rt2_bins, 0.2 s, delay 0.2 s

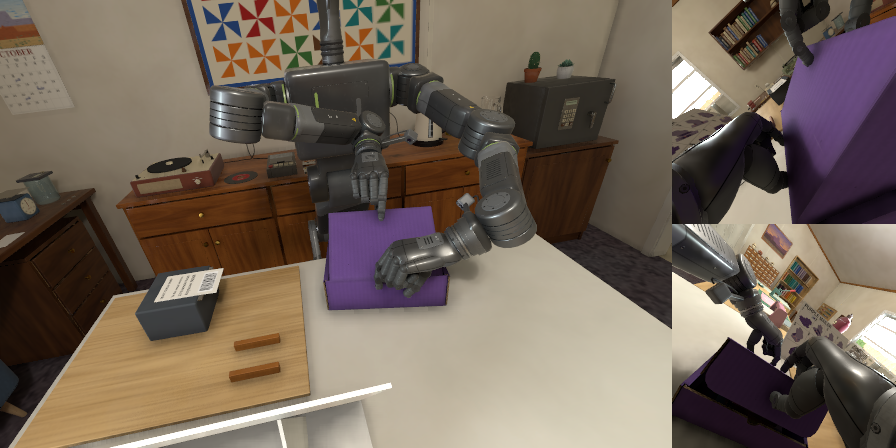R 419 7 148, 42 -8 -90, 88 -19 43, 20, tips 15 21 124, 15 68 125, 6 44 66, -10 41 59, -21 40 54. L 548 -7 61, -7 -37 -93, 19 91 -37, 25, tips 14 -19 125, 15 -74 125, 7 -43 74, -10 -40 66, -22 -39 59. Base. Camera 976 -146 458, -87 9 -49, 16 98 -10

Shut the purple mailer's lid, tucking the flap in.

0 125 128 120 123 108 127 245 128 128 128 128 127 128 128 128 128 128 128 128 128 128 128 128 128 128 128 128 128 190 128 128 128 128 128 128 128 128 128 128 128 128 128 128 128 128 128 128
